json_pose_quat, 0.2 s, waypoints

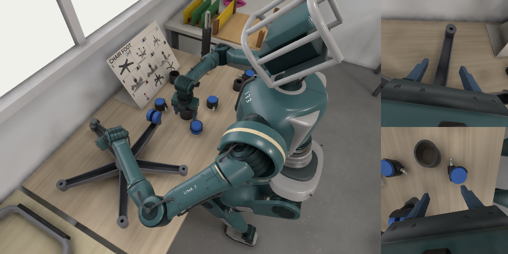R 385 -16 131, 6 -13 -99, -99 -12 -4, 76. L 620 253 120, 62 -21 -76, -30 -95 1, 76. Base. Camera 39 607 955, 28 -54 -79, -89 -46 0
{"right": {"position": [0.385, -0.016, 0.131], "rotation": [0.030, 0.746, -0.662, 0.066], "gripper": 0.076}, "left": {"position": [0.620, 0.253, 0.120], "rotation": [0.058, 0.926, -0.143, 0.344], "gripper": 0.076}, "base": [0.000, 0.000, 0.000]}

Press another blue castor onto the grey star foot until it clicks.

{"right": {"position": [0.358, -0.025, 0.109], "rotation": [0.095, 0.747, -0.648, 0.116]}, "left": {"position": [0.619, 0.253, 0.120]}}
